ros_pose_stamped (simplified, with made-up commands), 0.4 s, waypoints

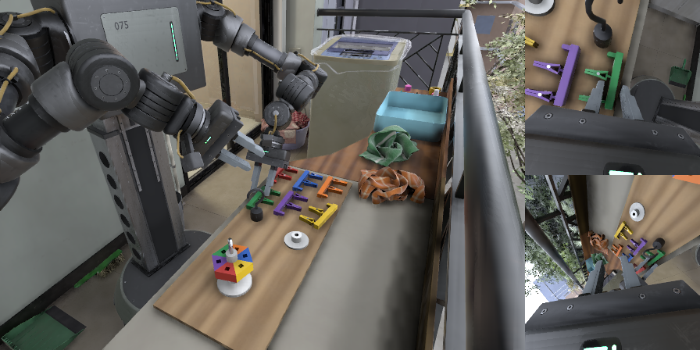R 546 -91 235, 34 66 -66, -50 -47 -73, 30. L 438 60 31, 10 -53 -84, -97 -23 3, 30. Camera 899 -481 525, -54 65 -53, 78 63 -3
right_pose: {position: {x: 0.5461, y: -0.0912, z: 0.2351}, orientation: {x: -0.856, y: 0.316, z: -0.050, w: 0.407}}
right_gripper: {position: 0.0300}
left_pose: {position: {x: 0.4382, y: 0.0596, z: 0.0306}, orientation: {x: 0.754, y: -0.594, z: 0.210, w: 0.185}}
left_gripper: {position: 0.0300}

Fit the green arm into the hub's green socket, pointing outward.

left_pose: {position: {x: 0.4382, y: 0.0597, z: 0.0306}, orientation: {x: 0.754, y: -0.594, z: 0.210, w: 0.185}}
left_gripper: {position: 0.0000}
